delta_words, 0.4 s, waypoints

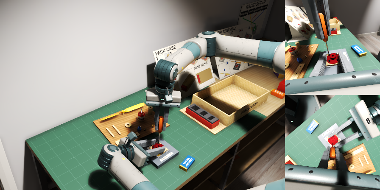R 105 706 829, 1 100 0, -100 1 5, 20. L 99 787 803, 70 37 61, 66 0 -75, 45. Base. Camera 835, 3 56 83, 100 -5 0

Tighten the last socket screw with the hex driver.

R right 2 up 14 ccw 14 close 20 L down 2 near 1 tipaway 0 B500500500
